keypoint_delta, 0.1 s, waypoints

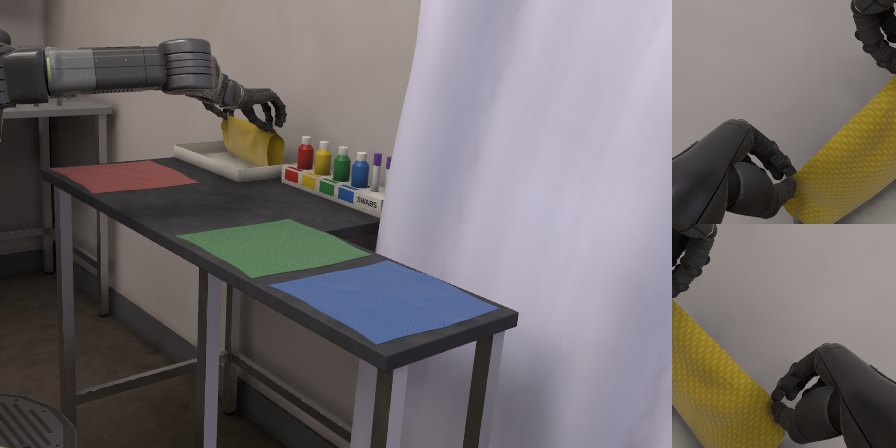R -141 327 1917, 43 83 36, 48 -55 68, 3, tips 15 43 122, 21 56 125, 5 67 124, -12 59 121, -27 61 110. L -262 328 2058, 43 83 36, -75 55 -37, 1, tips 15 -43 123, 21 -56 126, 4 -63 124, -12 -54 122, -28 -56 110. Base. Camera 445, 2 28 96, 100 -7 0

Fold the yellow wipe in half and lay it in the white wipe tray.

R480512481503497506498501500t501505498i499495498m500502501r500501500l500501500 L479512481504496504497501501t501492497i499510496m500500500l500500500 B500501500
